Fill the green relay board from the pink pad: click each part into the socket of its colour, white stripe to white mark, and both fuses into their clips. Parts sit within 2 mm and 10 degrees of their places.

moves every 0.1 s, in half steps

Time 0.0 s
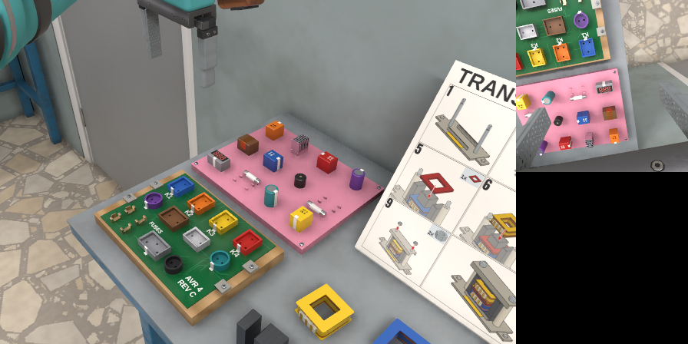C539 R476584408500600499429500570110

R500498497
E510508
E534527
E563550
E579563
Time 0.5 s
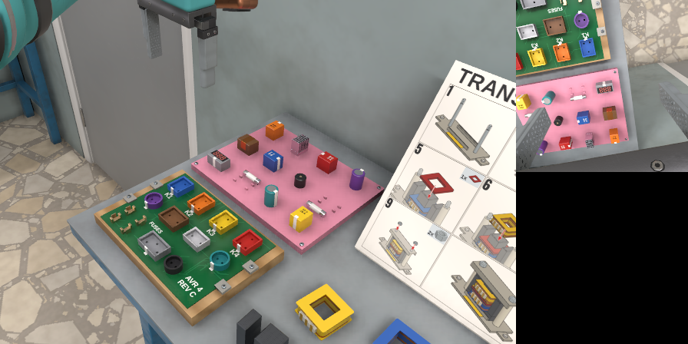C539 R476584408500600499429501570110

E573558
E548538
hold
hold
hold
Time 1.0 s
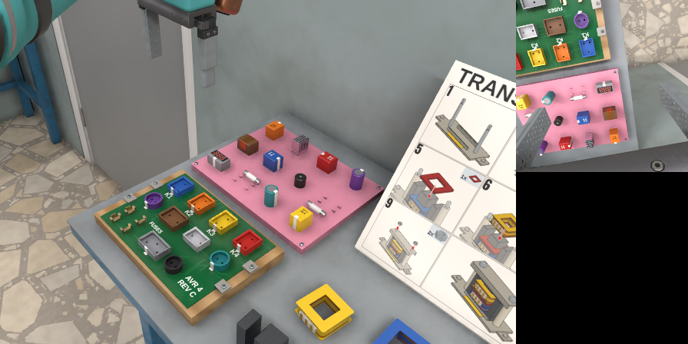C539 R476584408500600499429501570110

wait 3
R504504501
R510512507503500500500
R524530519503502500500
R535546527501502499460
R545566537500502500460
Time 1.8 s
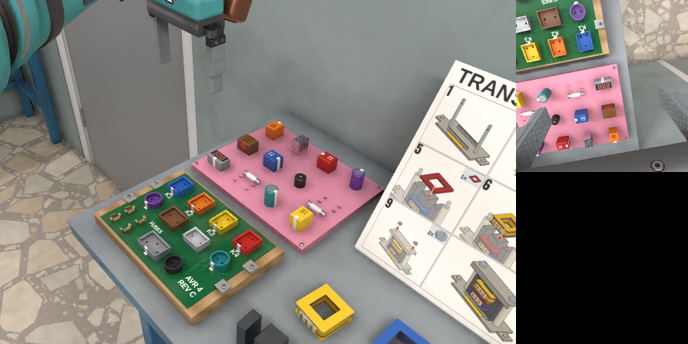C539 R479588410500600500429500571108

R550582541500502500460
R555598544500502500467
R557608545
R557606545501502499500
R556598543501504499500
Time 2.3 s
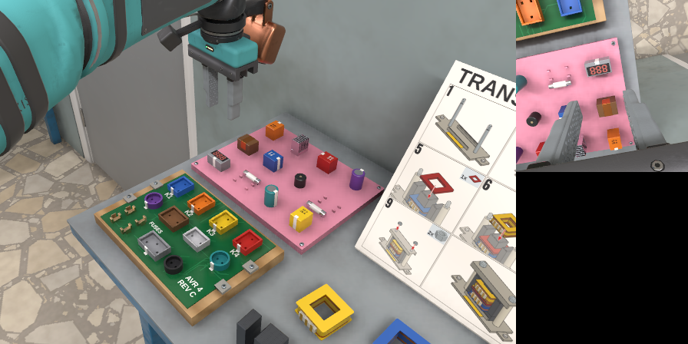C539 R491609421500600500430500571043

R550580540
R543564536
R533544526
R522526515500502500500
R511510505
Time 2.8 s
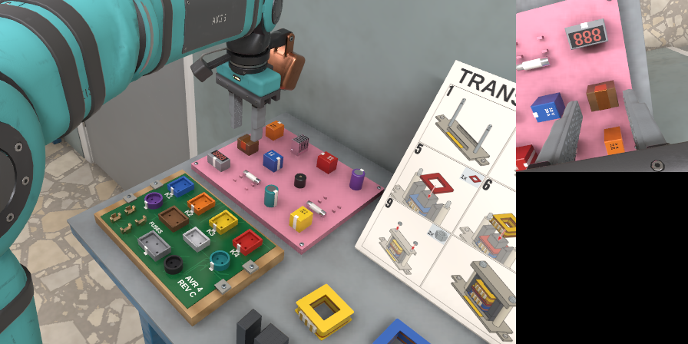C539 R501625429500600500431500573043

R504502501
hold
hold
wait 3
R500494494
hold
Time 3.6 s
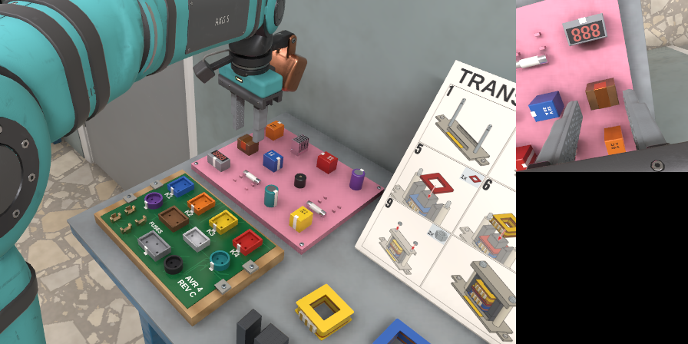C539 R502626429500600500432500573043

hold
hold
hold
R500516500
R500532503503498500500
R500538503
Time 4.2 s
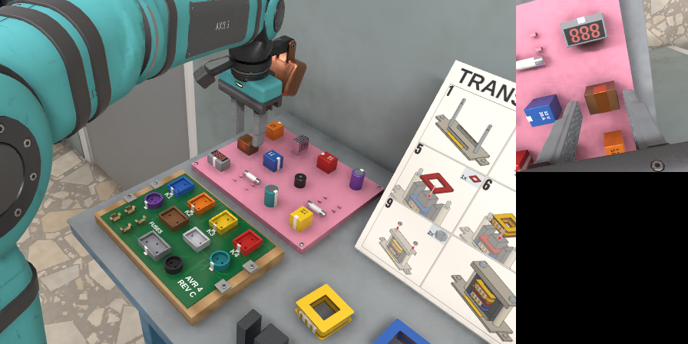C539 R502630430500600500431500573043

R500528500
R500514497
R500504497500500500460
R500498497500500500460
R500498497500500500460
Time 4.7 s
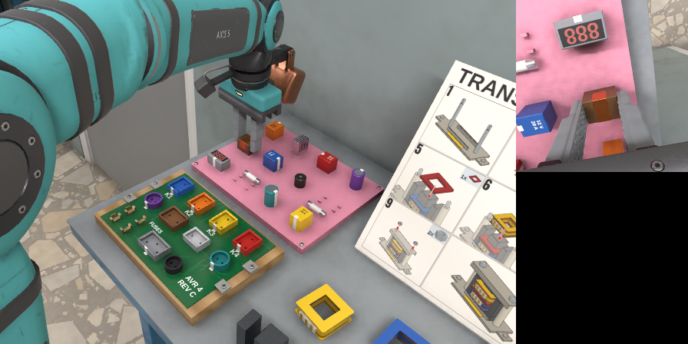C539 R502633430500600500431500573031

hold
R500494497
R498474493
R494452486
R479444458
R463454429
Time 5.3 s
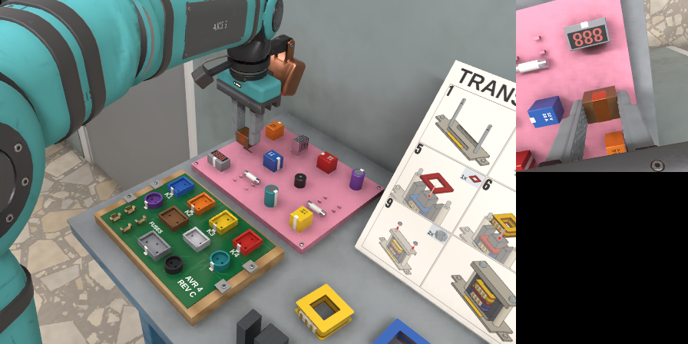C539 R500627428500600501431500573031

R443472394
R431486372
R425496361
R424500357
R427504362
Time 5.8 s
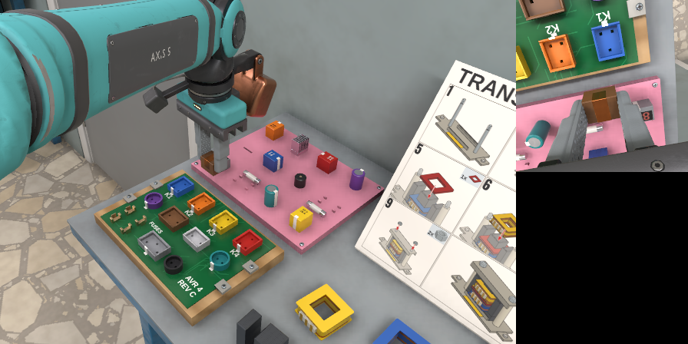C539 R486624401500600501431500573031

R430506370
R445508398
R463506429
R481504465
R491500486
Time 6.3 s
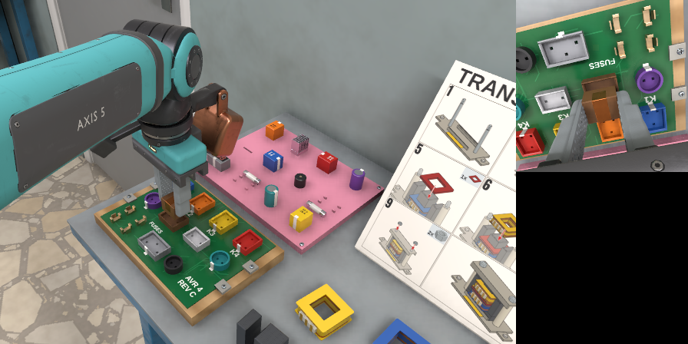C539 R475625380500600501431500573031

R497498497
hold
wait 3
R497498500
hold
hold
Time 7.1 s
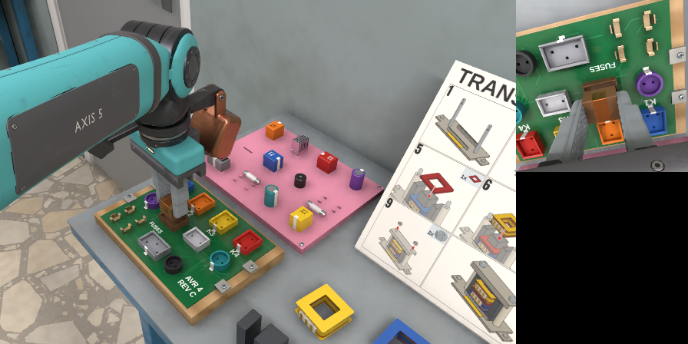C539 R474625380500600500431500573031

hold
R499506499
R499514499
R500524500
R500532500
R500534497
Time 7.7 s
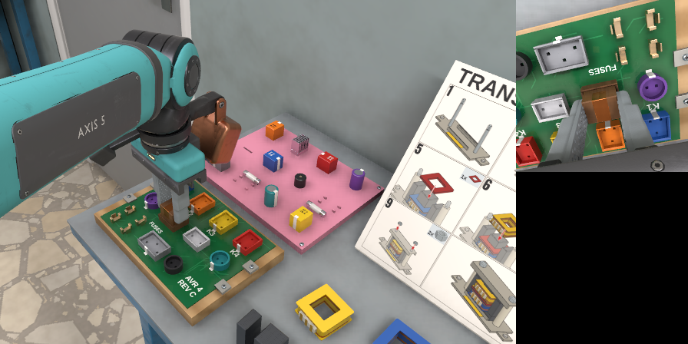C539 R474629380500600501431500573031

R499534499
R499536499
R499532499
R499516499
R499498499
R499496499
R499494499
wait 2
R499494499500502500510
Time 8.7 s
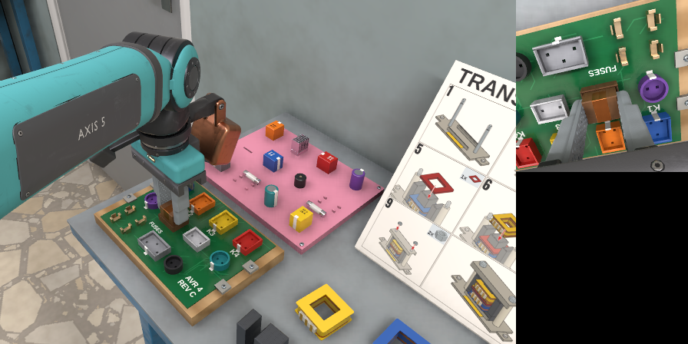C539 R474629380500600500431500573031

R499494499500502500507
hold
hold
R500488497
R500466497500498500500
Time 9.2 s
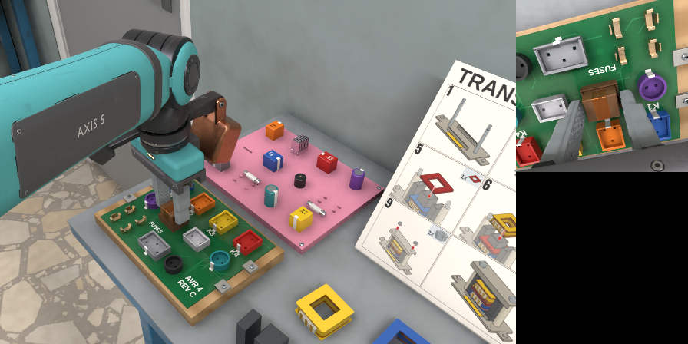C539 R474628380500600500432500573038

R507452507
R522452520
R548468548
R577484576
R600494600
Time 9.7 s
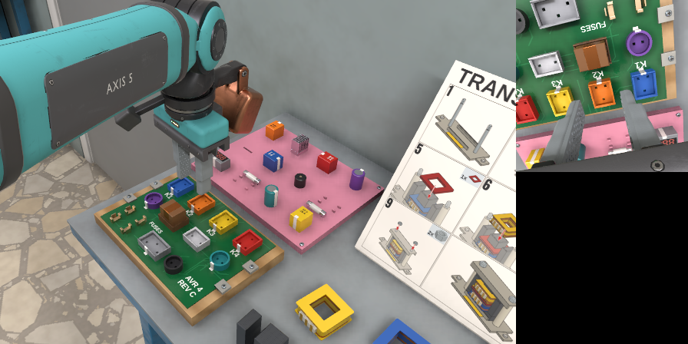C539 R484620389500600500431500573038

R612500611
R616512613
R616526610
R602534596
R576532574
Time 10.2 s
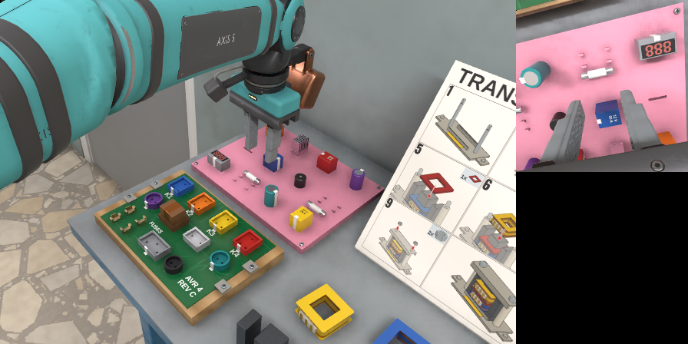C539 R507624412499600500431500573038

R545522543
R520510519
hold
hold
hold
R500512497500502500500
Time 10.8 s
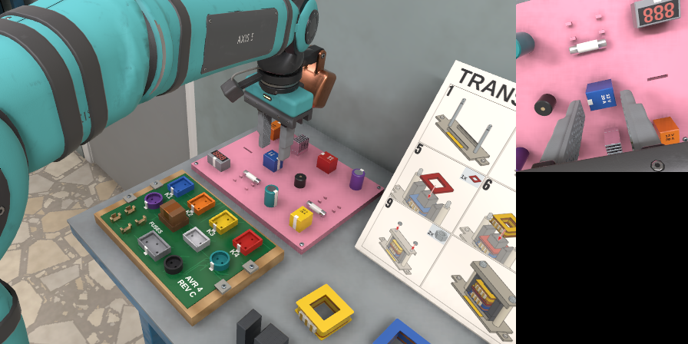C539 R513627418500600500431500573038

R500526497
R500530497
R499522499
R499510499
R500504497500500500462
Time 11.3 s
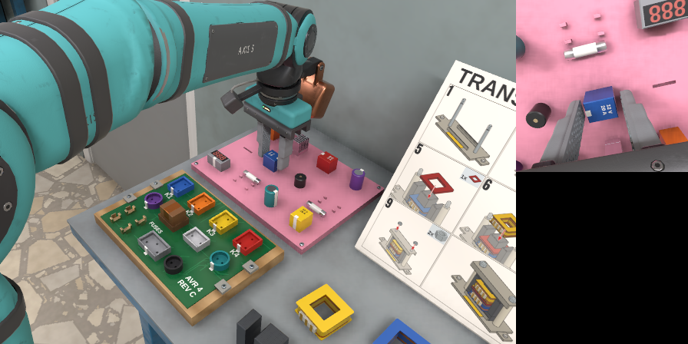C539 R513632418500600500432500573038

R500500497
hold
hold
R497492497500504500500
R484460491500522500500
R467426480500544500500
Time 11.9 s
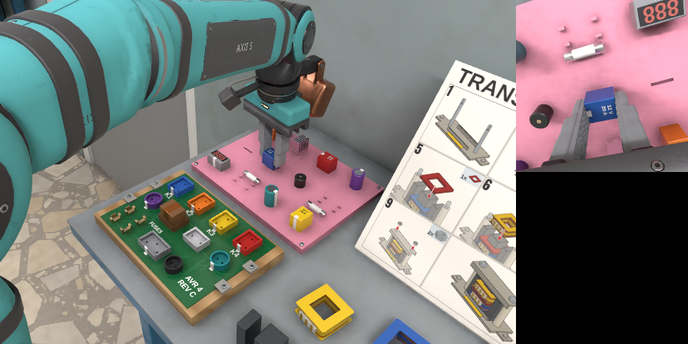C539 R512629417500600500438500578027

R438416465502574501500
R417430455502596501500
R400460449500610500500
R394482445499614502500
R394506445500614502500
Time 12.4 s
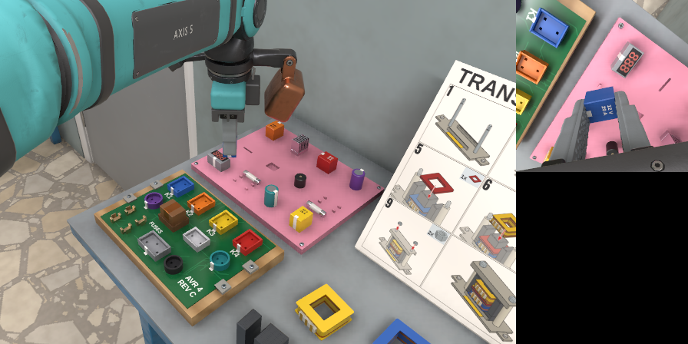C539 R492618407501600500510500600027

R398524447500612502500
R408534452500604502500
R428534461499588503500
R450526473499566503500
R475514487500536503500
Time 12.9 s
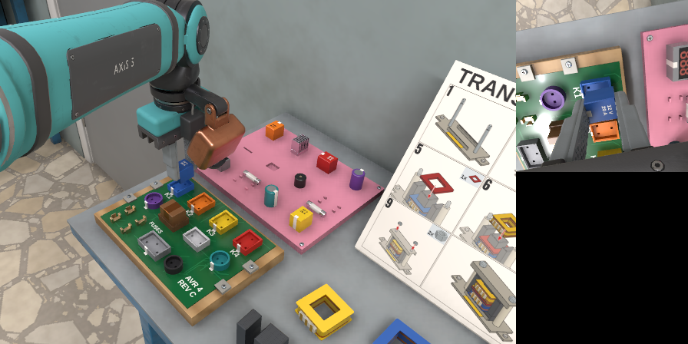C539 R475625399500600500571500570027

hold
R498500496500502500500
R500498497
hold
R500500500
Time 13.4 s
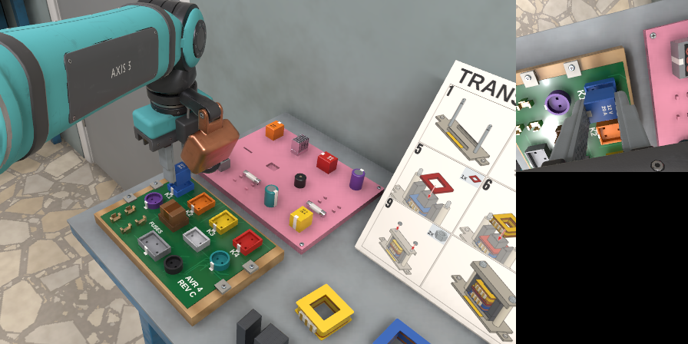C539 R475625398500600500573500568027

R500508497
R500516497
R500526497
R499532499
R500540497
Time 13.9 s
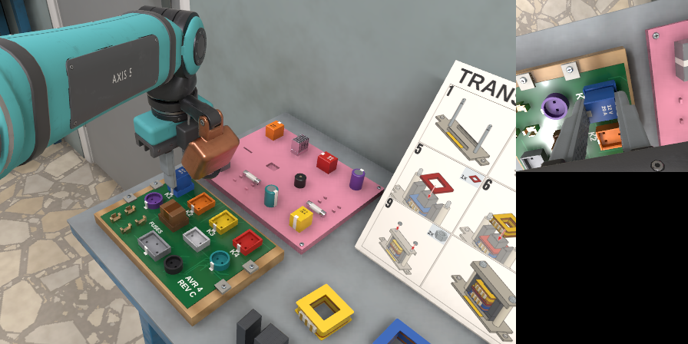C539 R475628398500600500573500568027

R500542497
R500536497
R499528499
R499510499
R499498499
R500494497
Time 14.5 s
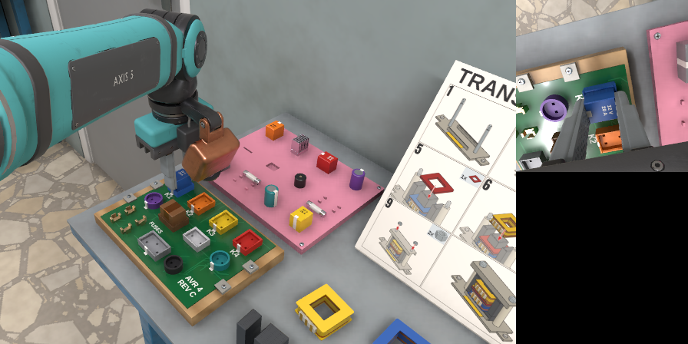C539 R475629398500600500573500568027

hold
hold
R500494497500500500510
R500494497500500500507
hold
R499480499
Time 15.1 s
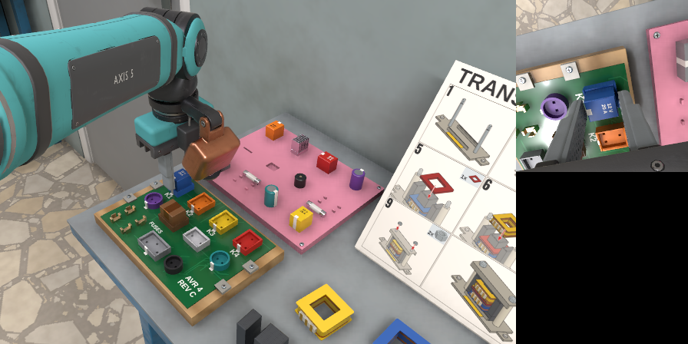C539 R475628398500600500573500568034

R499460499
R503452506
R512462514
R534494546
R558524579
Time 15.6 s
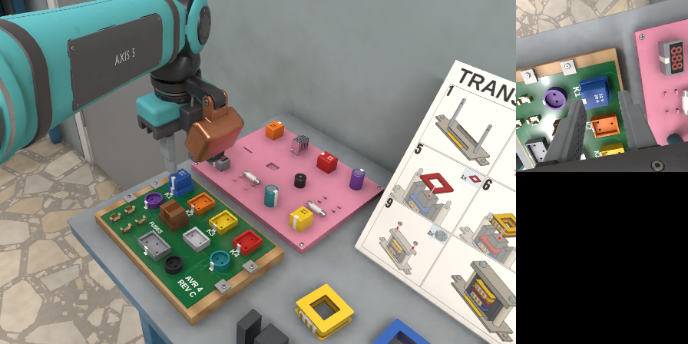C539 R477621401500600500573500568034

R570540595
R565538591
R543522557
R519508526
hold
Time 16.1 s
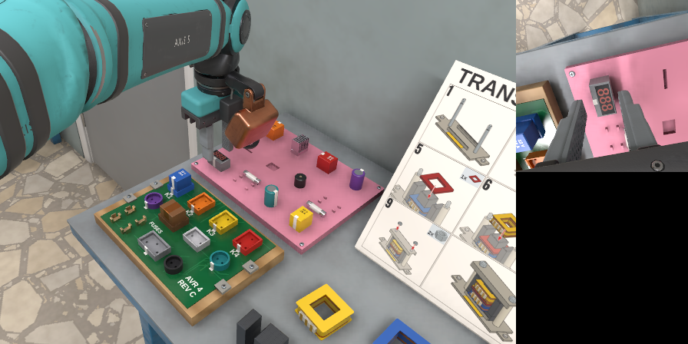C539 R489629418500600499573501568034

hold
hold
R501510499
R501522499
R501524499
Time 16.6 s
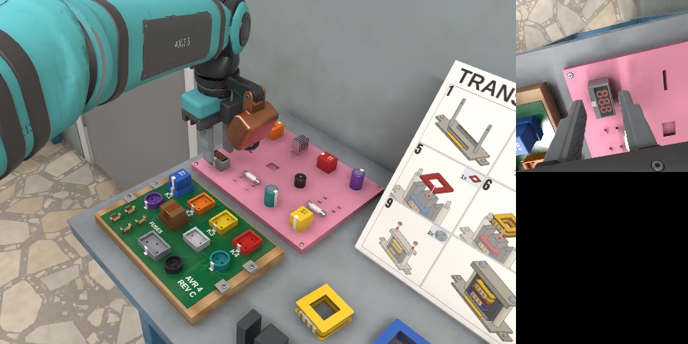C539 R489630418500600500573500568034

R500518497
R500508497
R500502497501500499466
hold
hold
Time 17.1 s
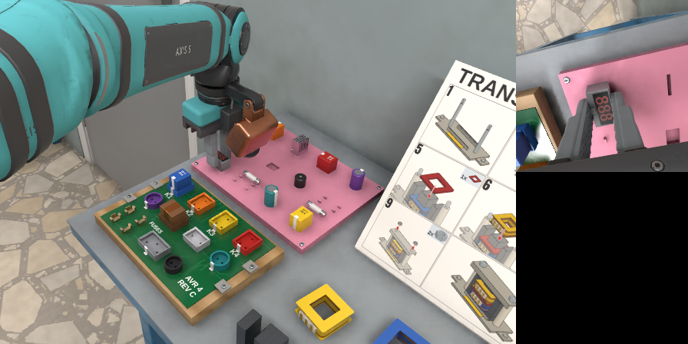C539 R489633418500600500573500568020

hold
R498492496
R492460482
R485426461
R471414423
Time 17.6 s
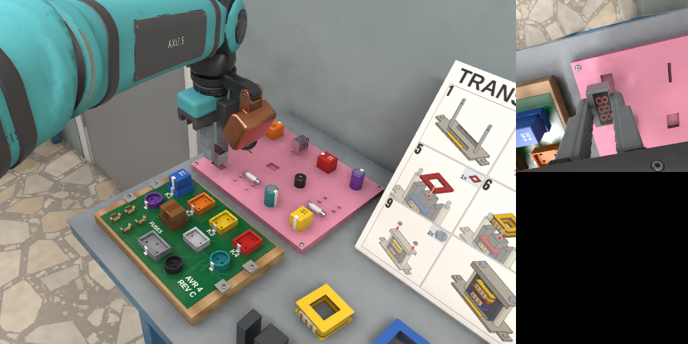C539 R487625414501600500573499568020

R460428391
R450458366
R447480357
R445498353499500501500
R446506356
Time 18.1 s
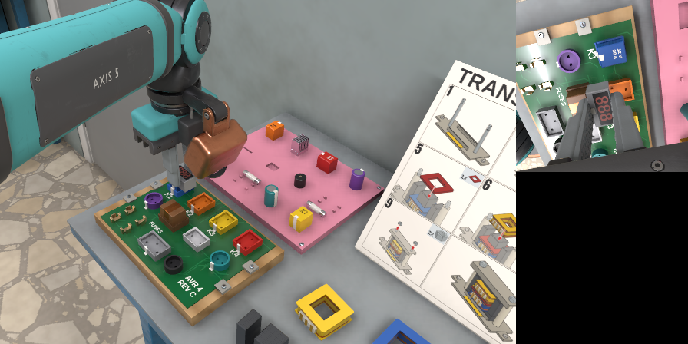C539 R476619384501600501573499568020

R450520372
R460532394
R474536432
R486530462
R494518486
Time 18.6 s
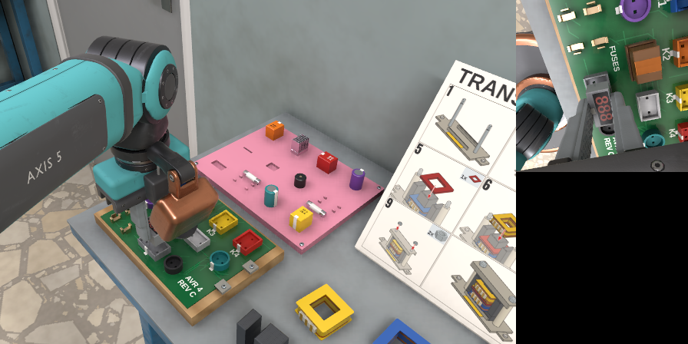C539 R469625366500600500573500568020

hold
R499500499
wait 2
R499506499
R499514499
R499526499
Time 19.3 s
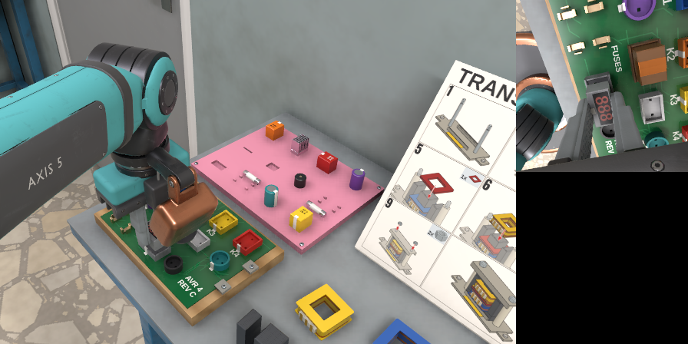C539 R469627366500600500573500568020

R499532499
R499534499
R499534499
R499536499
R499532499
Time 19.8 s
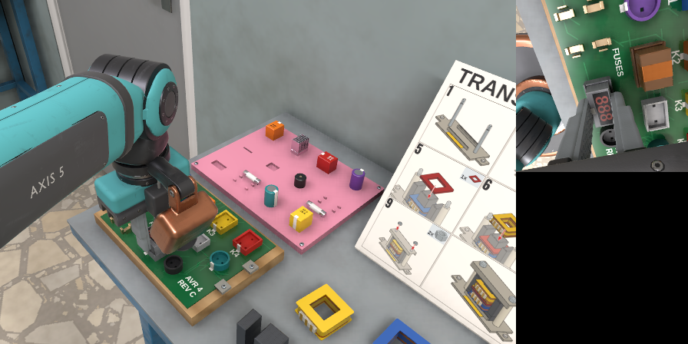C539 R469629366500600501573499568020

R499516499
R499498499
R499494499
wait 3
R499494499499500499510
R499494499499500499507
hold
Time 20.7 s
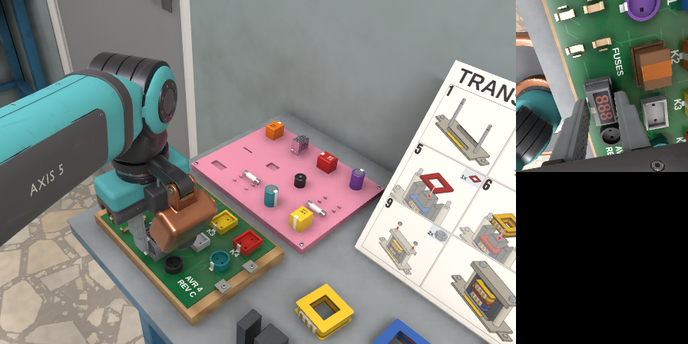C539 R469629366500600500573499568027

hold
R499490499
R499472499
R506460503
R515460511
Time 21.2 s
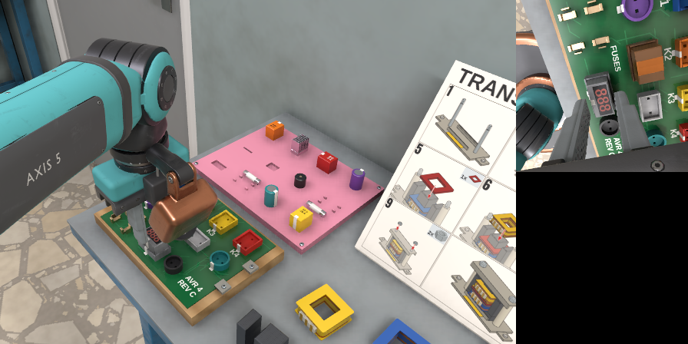C539 R470624366501600500573500568027

R535474524
R558486543
R584496565
R606498583
R622500592
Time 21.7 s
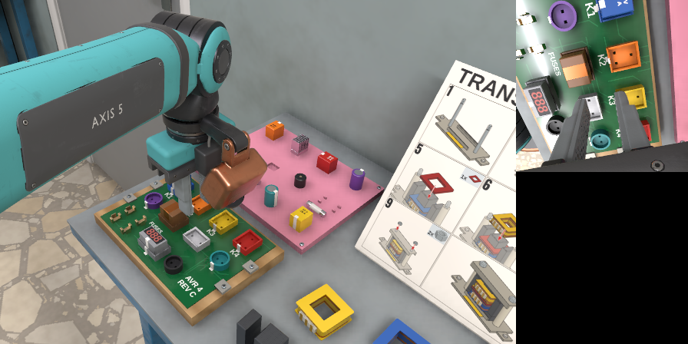C539 R484622377500600500573500568027

R629500596
R632498599501500499506
R631498598
R631498598
R630500598
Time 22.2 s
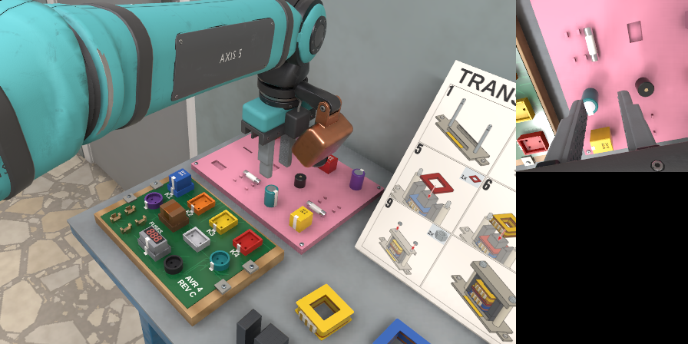C539 R513622399500600500573500568033

R622508592
R607518581
R584524562
R558522543
R532514524
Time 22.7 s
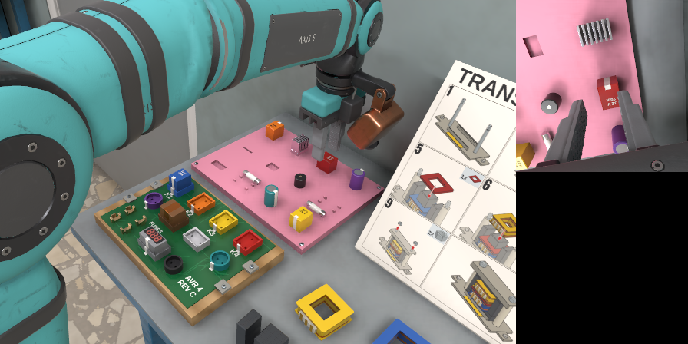C539 R536627417500600500573500568033

R513506509
hold
hold
hold
R499512499
R499526499
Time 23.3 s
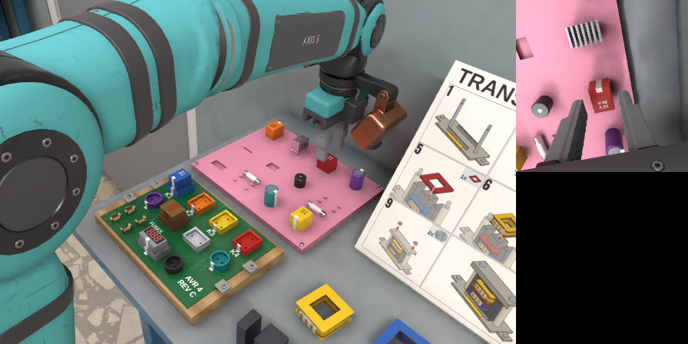C539 R537627418500600500573500568033

R499530499
R500524497
hold
R500504497500500500467
hold
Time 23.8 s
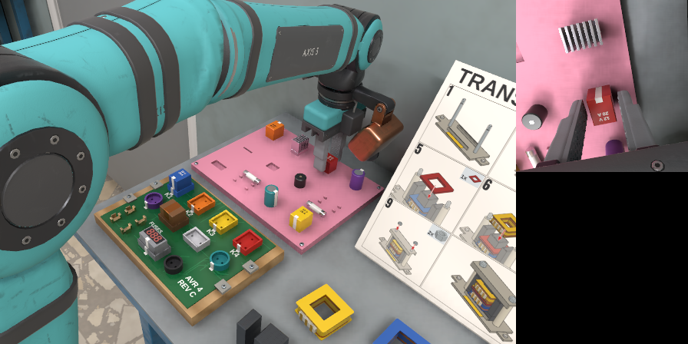C539 R537633418500600500573500568031

hold
hold
R499492499
R497468494500496500500
R491442486500486500500
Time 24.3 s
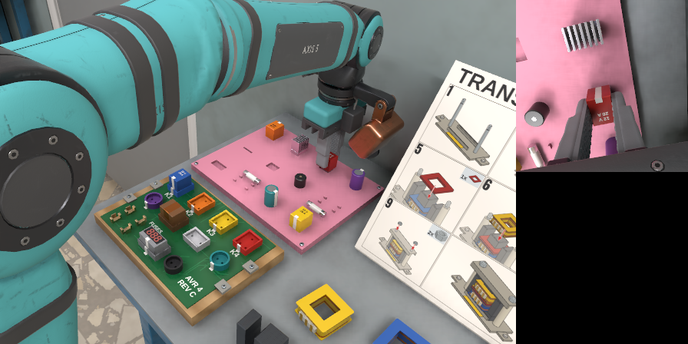C539 R537630417500600500572500569021

R472434460500460500500
R450446431500430500500
R428466398500406500500
R412484376500394500500
R404496364500388500500
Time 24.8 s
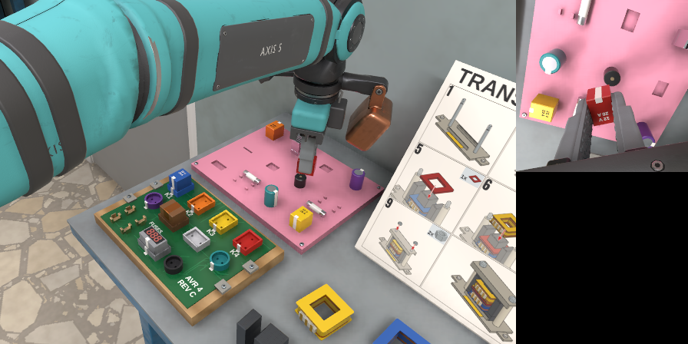C539 R526621402500600500527500596021

R403502363499386498500
R406510367498386498500
R414516375498390500500
R431518401498408501500
R452514432499430502500
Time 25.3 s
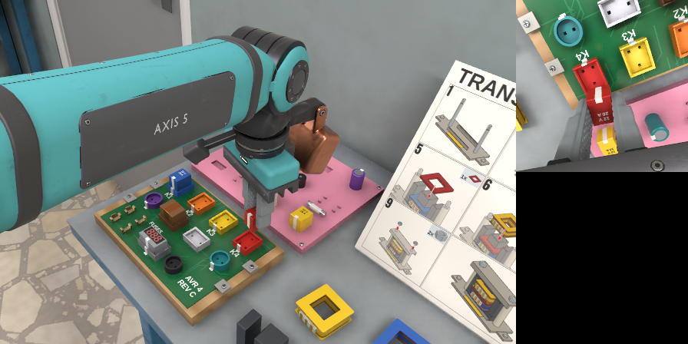C539 R504624372500600500441500581021

R475508465500460500500
hold
hold
hold
R499504499
R499514499
